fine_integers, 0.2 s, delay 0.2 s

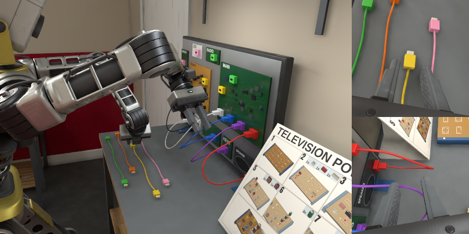R 493 -266 212, 6 -70 -71, -100 -9 0, 30. L 429 87 42, 20 68 -71, 96 -28 1, 30. Base. Camera 21 -874 524, 50 79 -35, 85 -53 1
49330,-26557,21230,18492,-16928,7627,2991,42931,8677,4165,-20311,-15331,-8478,2980,0,0,0

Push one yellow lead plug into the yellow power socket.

49346,-26565,21216,18500,-16929,7638,2991,43258,9739,3017,-20339,-15293,-8409,2980,14,-4,-2
